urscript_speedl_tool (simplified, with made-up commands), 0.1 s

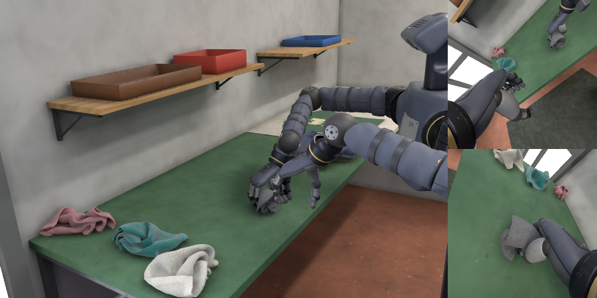R 101 633 1279, 0 100 0, -91 0 -41, 8, tips 16 39 122, 21 63 125, 4 62 125, -13 61 122, -27 60 109. L 158 454 932, 0 100 0, 77 0 -64, 52, tips 15 -13 124, 21 -80 125, 4 -80 125, -13 -81 122, -27 -83 109. Base. Camera 647, -2 32 95, 100 5 0

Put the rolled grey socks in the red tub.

right: speedl(in_tool([0.000, 0.000, 0.000, 0.00, 0.00, 0.00]), a=5)
right: rq_move(255)
right: set_thumb([-0.001, -0.023, 0.011])
right: set_index([0.005, 0.010, 0.010])
right: set_middle([0.000, 0.000, 0.000])
right: set_ring([0.000, 0.000, 0.000])
right: set_little([0.000, 0.000, 0.000])
left: speedl(in_tool([0.000, 0.000, 0.000, 0.00, 0.00, 0.00]), a=5)
left: rq_move(117)
left: set_thumb([0.000, 0.000, 0.000])
left: set_index([0.000, 0.000, 0.000])
left: set_middle([0.000, 0.000, 0.000])
left: set_ring([0.000, 0.000, 0.000])
left: set_little([0.000, 0.000, 0.000])
set_base([0.000, 0.000, 0.00])
